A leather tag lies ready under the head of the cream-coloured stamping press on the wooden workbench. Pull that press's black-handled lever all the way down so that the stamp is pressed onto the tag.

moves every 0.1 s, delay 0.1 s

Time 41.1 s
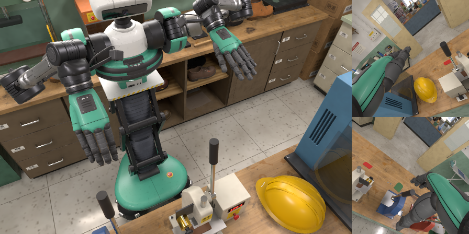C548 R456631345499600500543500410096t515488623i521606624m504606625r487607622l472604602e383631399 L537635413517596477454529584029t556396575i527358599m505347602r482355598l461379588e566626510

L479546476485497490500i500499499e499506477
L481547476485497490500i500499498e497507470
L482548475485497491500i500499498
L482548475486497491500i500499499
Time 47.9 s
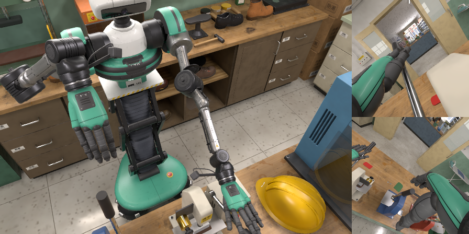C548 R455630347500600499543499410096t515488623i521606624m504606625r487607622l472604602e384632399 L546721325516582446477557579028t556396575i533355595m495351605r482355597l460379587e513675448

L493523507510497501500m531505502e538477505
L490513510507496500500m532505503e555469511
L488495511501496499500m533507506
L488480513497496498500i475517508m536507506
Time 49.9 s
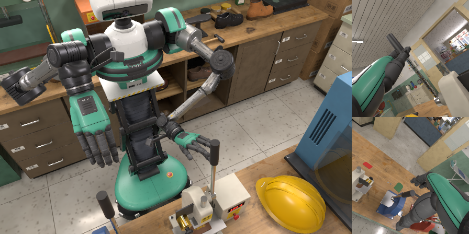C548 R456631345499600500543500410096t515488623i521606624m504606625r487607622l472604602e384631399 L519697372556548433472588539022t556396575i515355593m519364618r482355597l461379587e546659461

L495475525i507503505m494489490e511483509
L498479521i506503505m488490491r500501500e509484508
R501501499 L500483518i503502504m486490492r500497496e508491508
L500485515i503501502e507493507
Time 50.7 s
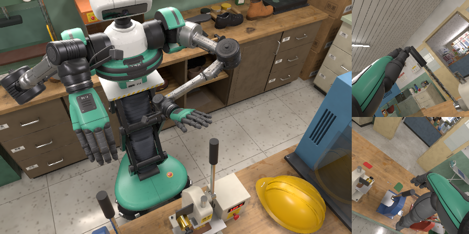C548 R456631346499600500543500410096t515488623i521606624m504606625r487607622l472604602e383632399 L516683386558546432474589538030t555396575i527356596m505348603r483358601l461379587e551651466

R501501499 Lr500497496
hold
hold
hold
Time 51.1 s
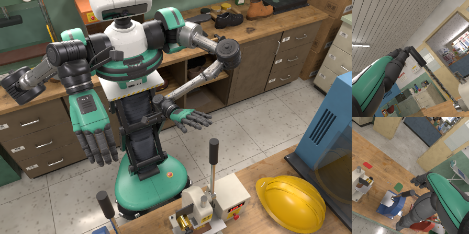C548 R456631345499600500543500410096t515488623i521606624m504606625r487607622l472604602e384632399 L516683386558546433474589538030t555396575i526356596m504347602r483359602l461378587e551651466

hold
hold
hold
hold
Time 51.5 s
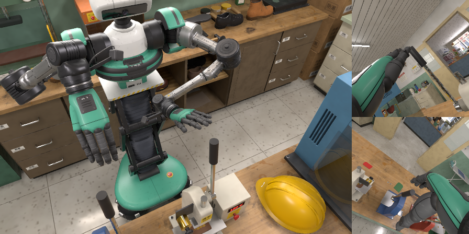C548 R456631345499600500543500410096t515488623i521606624m504606625r487607622l472604602e384632399 L516683386558546433474589538030t555396575i526356596m504347602r483358601l461378587e551651466

hold
hold
hold
hold
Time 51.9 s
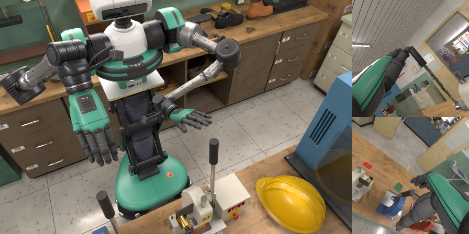C548 R456631345499600500543500410096t515488623i521606624m504606625r487607622l472604602e384632399 L516683386558546433474589538030t555396575i526356596m504347602r483358601l461378587e551651466

hold
hold
hold
hold
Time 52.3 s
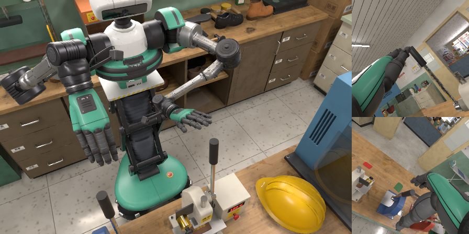C548 R456631345499600500543500410096t515488623i521606624m504606625r487607622l472604602e384632399 L516683386558546433474589538030t555396575i526356596m504347602r483358601l461378587e551651466

done
